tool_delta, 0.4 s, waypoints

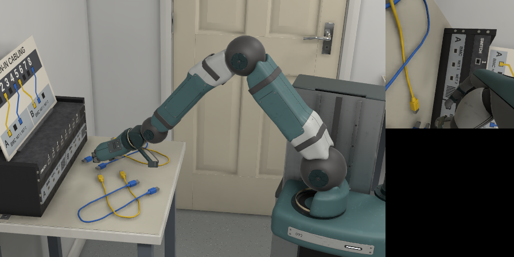R -254 861 1537, -27 66 70, -93 0 -37, 11, tips 15 29 125, 15 65 125, 6 44 75. Base. Camera 949, 1 44 90, 100 -1 0

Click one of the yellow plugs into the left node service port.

R537512530499500499500t500500500i499500500m500500500 B500500500
